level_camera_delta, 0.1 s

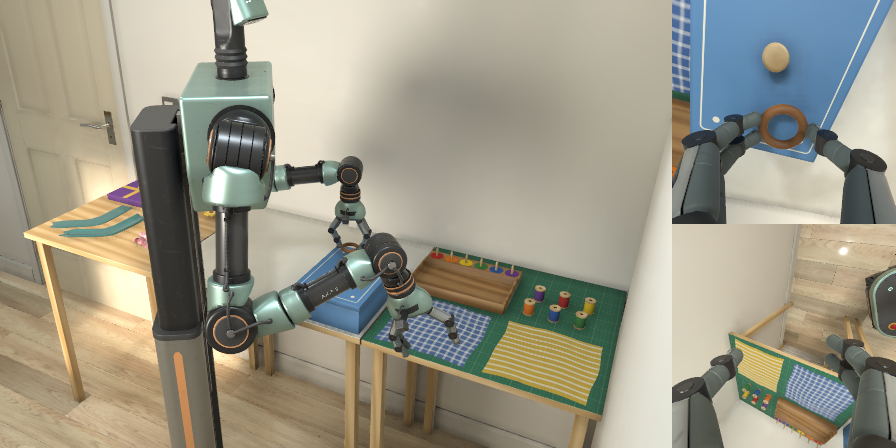R 192 786 1041, 42 91 4, -88 40 26, 92, tips 0 -55 146, 12 54 147, -12 54 147. L 41 870 1629, 0 100 0, -97 0 25, 48, tips 0 32 145, 12 -32 146, -12 -33 146. Base. Camera 1819, 0 44 90, 100 0 0

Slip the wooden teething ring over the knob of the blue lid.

R500500500500500500501t500500500i500500500m500500500 L499501466500500500485t500487497i500511498m500511498 B500500500
